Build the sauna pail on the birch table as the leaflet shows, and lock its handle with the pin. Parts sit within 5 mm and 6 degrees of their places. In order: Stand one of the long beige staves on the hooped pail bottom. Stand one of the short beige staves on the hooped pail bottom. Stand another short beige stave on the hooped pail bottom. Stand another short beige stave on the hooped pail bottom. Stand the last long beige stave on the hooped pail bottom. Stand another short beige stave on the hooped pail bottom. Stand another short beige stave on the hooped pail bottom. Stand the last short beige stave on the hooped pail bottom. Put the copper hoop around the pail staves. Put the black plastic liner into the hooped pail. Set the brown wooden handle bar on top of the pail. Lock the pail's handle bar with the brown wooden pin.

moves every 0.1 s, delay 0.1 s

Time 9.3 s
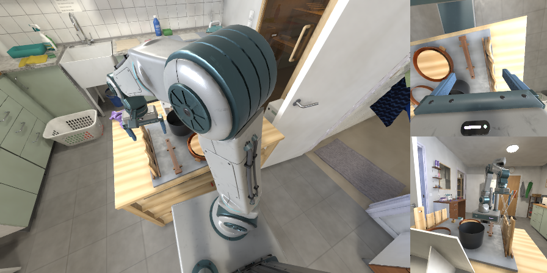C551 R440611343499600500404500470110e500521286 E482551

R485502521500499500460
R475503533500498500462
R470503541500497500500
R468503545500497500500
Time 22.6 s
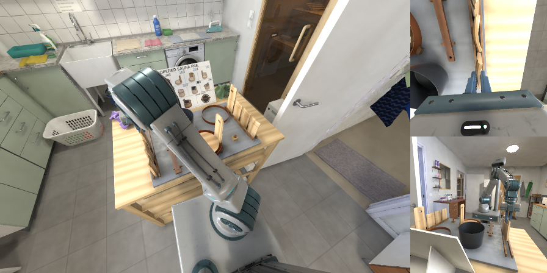C551 R416634370499600500408499460008e469541308 E482551

R520487506500496500500
R532479510500493500500
R538475512500491499500
R542472513500490499500
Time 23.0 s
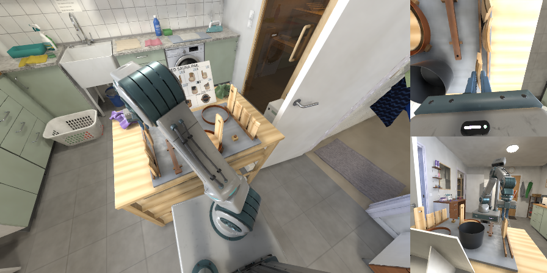C551 R425628373499600500412499453008e477536308 E482551

R543472513499489500500
R543473514499489500500
R544476514500489499500
R545481514500489499500
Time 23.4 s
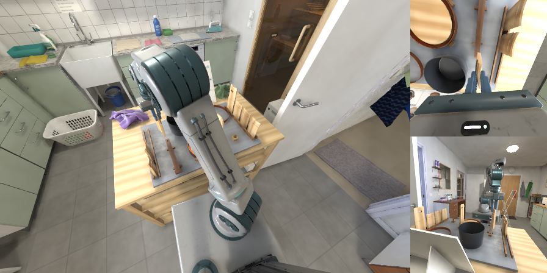C551 R443617379499600499420499439008e488530307 E482551

R548486514500489500500
R549493516500488500500
R549498516500488500500
R549500516500488499500
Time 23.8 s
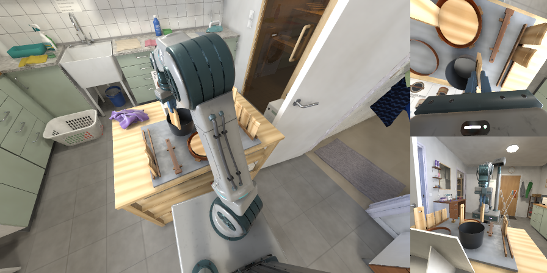C551 R464612385500600499432499427008e497527308 E482551

R550500516500488499500
R550503516500488500500
R549507516500488500500
R547514515500488500500
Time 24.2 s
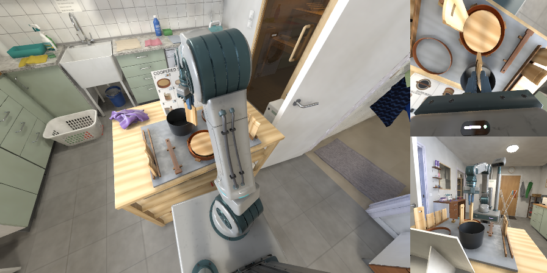C551 R485613392500600499446500416008e504526310 E482551

R544521513500489500500
R537526510500491500500e503505513
R530528505500492499500
R518525497500495499500
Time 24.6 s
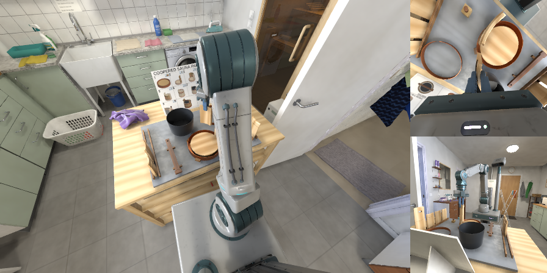C551 R503622396500600499460499409008e506529316 E482551

R509519492501498500500
R503510493
hold
hold
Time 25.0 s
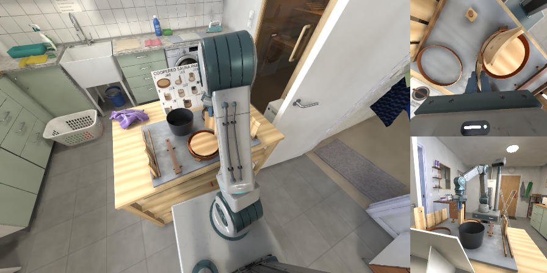C551 R506629394501600500463500407008e507528316 E482551

hold
hold
R499502495
R498505491
R498508491
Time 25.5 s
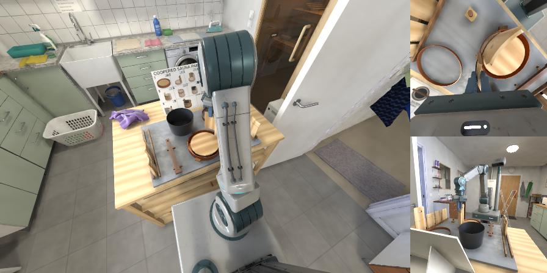C551 R506630393501600500463500407008e507528315 E482551

R499510494
R500512497
R500513499
R500514500
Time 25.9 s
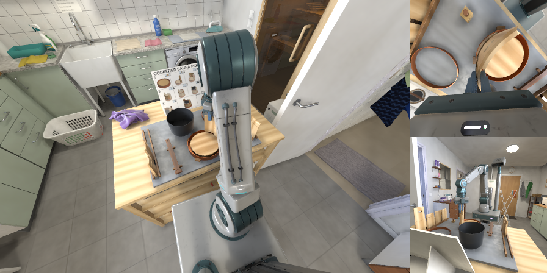C551 R506634391501600500463500407008e506529316 E482551

R500515501
R500514501500499499500
R500512500
R500507500500500500500
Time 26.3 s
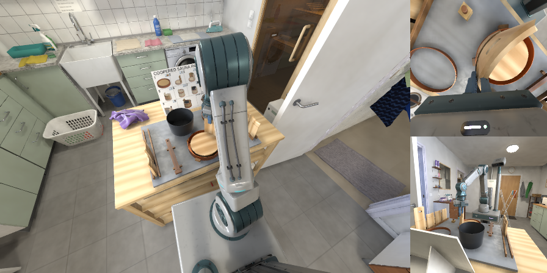C551 R505640391502600500463500407008e505530319 E482551

hold
hold
hold
R500503500500500500528
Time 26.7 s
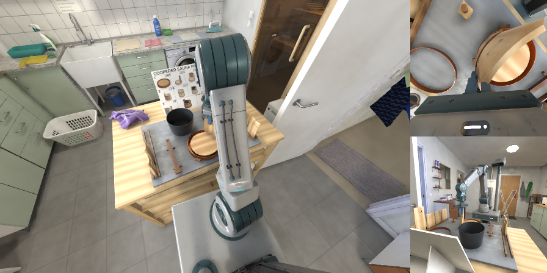C551 R506641391501600500463500407008e505530320 E482551

hold
hold
hold
hold
